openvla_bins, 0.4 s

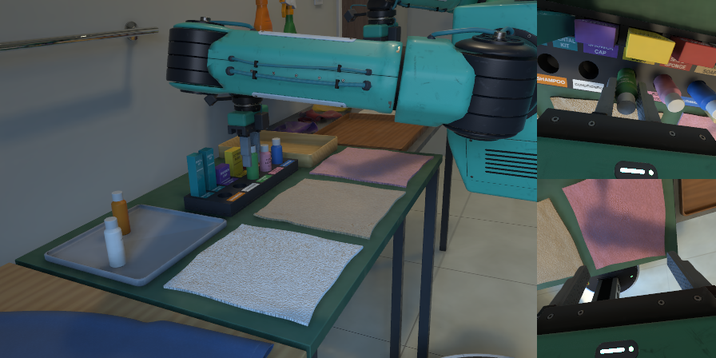R 280 -262 1254, 6 94 33, 57 -30 77, 110. L -40 -46 1182, 5 94 33, 48 -32 82, 28. Base. Camera 1173, -6 -94 -33

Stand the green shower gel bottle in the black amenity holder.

128 128 128 128 128 128 255 129 137 131 128 128 128 56 128 128 128
